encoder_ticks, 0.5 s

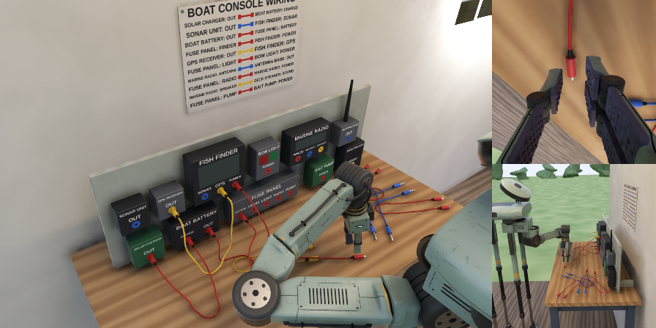R joints -59 84 68 142 -108 -96 36, 499 -99 66, -4 -22 -97, 86 -51 8, 23. Torso joints 610. Base. Camera 52 596 853, 67 -48 -56, -58 -82 1
1382,3004,2819,3663,825,960,2458,23,610,0,0,2048

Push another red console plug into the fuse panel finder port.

1370,2972,2891,3690,903,983,2426,23,610,0,0,2048
